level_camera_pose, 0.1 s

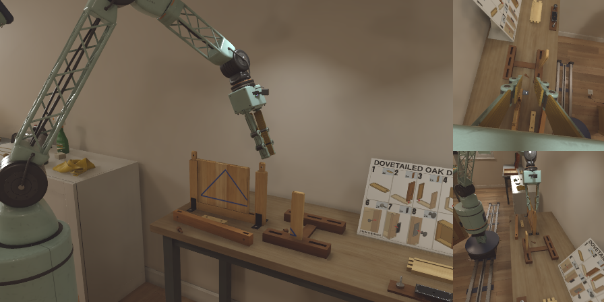R 149 359 1357, 35 91 -22, -51 -1 -86, 36. Base. Camera 673, 0 26 97, 100 0 0
R537590589535591478449499414036 B500500500

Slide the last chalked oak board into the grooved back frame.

R545591578536591479449500414036
